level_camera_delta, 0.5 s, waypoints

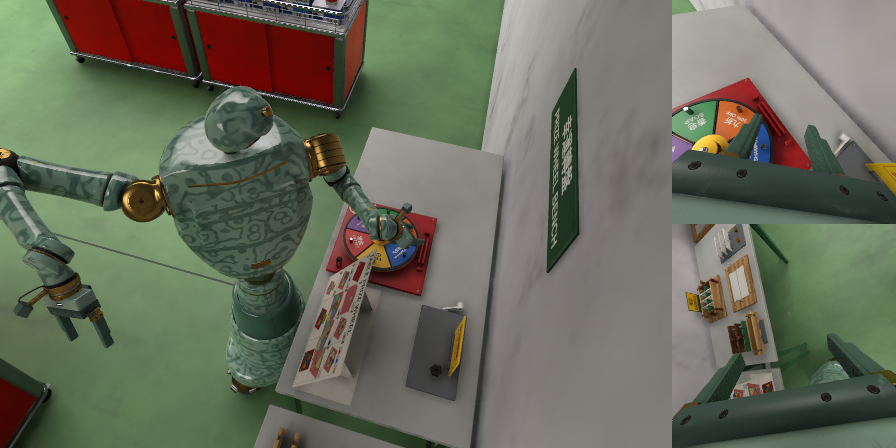R -531 997 399, 20 84 -50, -89 37 27, 110. L 293 1278 886, 66 67 34, 46 0 -89, 58. Base. Camera 1501, 2 81 59, 100 -2 0

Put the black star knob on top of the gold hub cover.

R500500500 L554498306501566497500 B500500500
